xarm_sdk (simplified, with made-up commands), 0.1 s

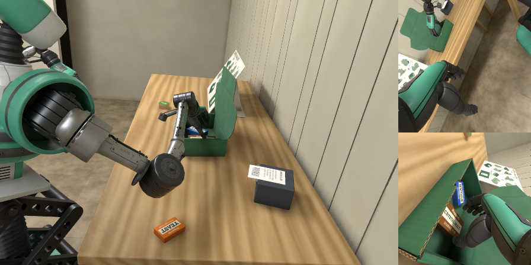R 650 -231 66, 38 -37 -84, 71 70 1, 68, tips 15 4 124, 21 87 126, 4 87 125, -12 87 122, -27 85 109. L 432 363 106, 22 2 -98, -18 98 -2, 81, tips 15 -1 125, 21 -97 127, 4 -96 125, -12 -97 122, -27 -97 106. Base. Camera -229 -846 589, 73 52 -44, 62 -78 9
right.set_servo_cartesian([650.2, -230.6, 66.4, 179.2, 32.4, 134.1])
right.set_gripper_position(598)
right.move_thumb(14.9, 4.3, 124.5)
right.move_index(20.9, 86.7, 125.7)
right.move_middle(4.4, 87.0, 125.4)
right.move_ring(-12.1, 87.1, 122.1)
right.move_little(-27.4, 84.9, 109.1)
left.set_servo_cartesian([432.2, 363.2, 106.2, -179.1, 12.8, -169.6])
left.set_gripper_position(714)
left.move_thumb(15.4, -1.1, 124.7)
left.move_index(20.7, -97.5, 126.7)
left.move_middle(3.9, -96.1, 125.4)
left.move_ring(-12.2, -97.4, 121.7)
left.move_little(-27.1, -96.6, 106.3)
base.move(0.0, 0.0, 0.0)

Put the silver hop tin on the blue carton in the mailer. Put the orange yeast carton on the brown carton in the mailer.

right.set_servo_cartesian([635.0, -241.3, 112.9, 179.4, 31.4, 133.7])
right.set_gripper_position(665)
right.move_thumb(15.4, 1.3, 124.4)
right.move_index(20.9, 91.1, 125.6)
right.move_middle(4.4, 91.0, 125.4)
right.move_ring(-12.1, 91.8, 122.0)
right.move_little(-27.3, 91.0, 108.1)
left.set_servo_cartesian([430.2, 368.6, 105.1, -180.0, 12.6, -170.1])
left.set_gripper_position(741)
left.move_thumb(15.4, 2.9, 124.4)
left.move_index(20.7, -99.0, 125.0)
left.move_middle(3.9, -97.1, 125.4)
left.move_ring(-12.3, -97.2, 121.8)
left.move_little(-27.4, -97.5, 105.9)
base.move(-0.1, 0.1, 0.0)
